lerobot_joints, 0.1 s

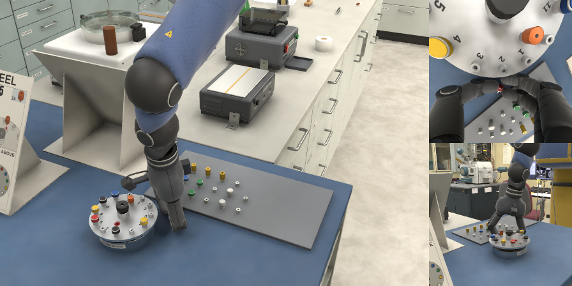R joints 92 0 -130 77 -63 5 -139, 805 14 8, 4 -23 -97, 60 -77 20, 5, tips 0 -16 159, 15 10 160, -15 14 161. Torso joints 874. Base. Camera 490 667 659, 27 -79 -55, -95 -32 0
{"j1.pos": 92.2, "j2.pos": 0.4, "j3.pos": -130.5, "j4.pos": 77.1, "j5.pos": -63.3, "j6.pos": 5.4, "j7.pos": -139.3, "grip.pos": 3, "thumb_x.pos": 0.0, "thumb_y.pos": -15.5, "thumb_z.pos": 159.1, "index_x.pos": 15.2, "index_y.pos": 10.2, "index_z.pos": 159.6, "middle_x.pos": -15.2, "middle_y.pos": 13.8, "middle_z.pos": 160.6, "t1.pos": 874.5, "forward.pos": 0.0, "left.pos": 0.0, "turn_left.pos": 0.0}

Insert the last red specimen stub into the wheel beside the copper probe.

{"j1.pos": 92.0, "j2.pos": -0.5, "j3.pos": -130.1, "j4.pos": 76.9, "j5.pos": -63.6, "j6.pos": 5.5, "j7.pos": -138.7, "grip.pos": 2, "thumb_x.pos": 0.0, "thumb_y.pos": -13.9, "thumb_z.pos": 158.3, "index_x.pos": 15.2, "index_y.pos": 10.4, "index_z.pos": 159.0, "middle_x.pos": -15.2, "middle_y.pos": 11.7, "middle_z.pos": 159.7, "t1.pos": 874.5, "forward.pos": 0.0, "left.pos": 0.0, "turn_left.pos": 0.0}
